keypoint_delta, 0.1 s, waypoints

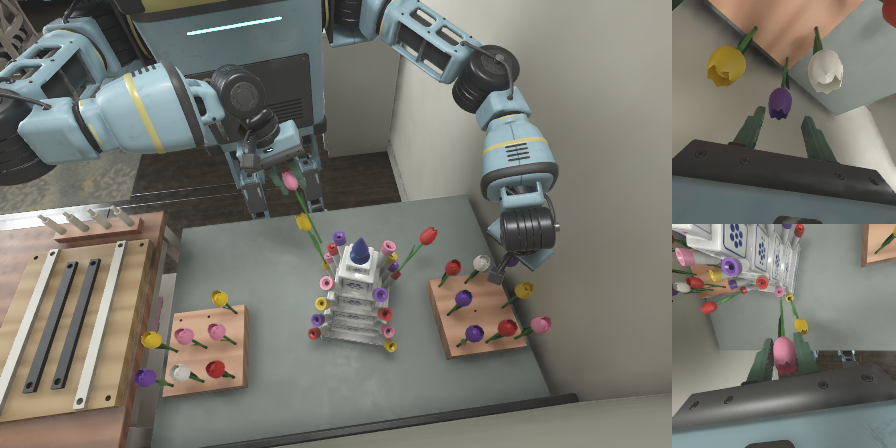R -105 513 415, 29 95 -15, -94 25 -21, 27. L 374 655 331, 36 89 27, -60 0 80, 52. Base. Camera 853, -3 85 53, 100 3 0

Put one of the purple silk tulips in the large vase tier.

R508518497498500496507498498 L501499499498500501499500501 B500499500
